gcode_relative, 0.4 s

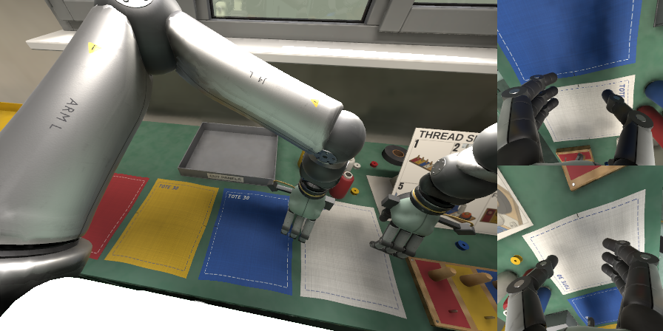R 372 -307 904, -1 0 -100, -96 28 1, 69, tips 0 -45 145, 23 42 146, 0 42 146, -23 42 146. L 375 -86 898, -1 1 -100, 96 -27 -1, 69, tips 0 44 145, 23 -43 147, 0 -43 147, -23 -43 147. Base. Camera 132 10 1373, 65 11 -75, 16 -99 0

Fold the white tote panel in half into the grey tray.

T1 G91 G1 X-10.4 Y-16.3 Z-24.1 A0.3 B0.3 C11.9 S69.8
T2 G91 G1 X-9.7 Y-47.0 Z-21.7 A-0.1 B0.1 C11.9 S70.3
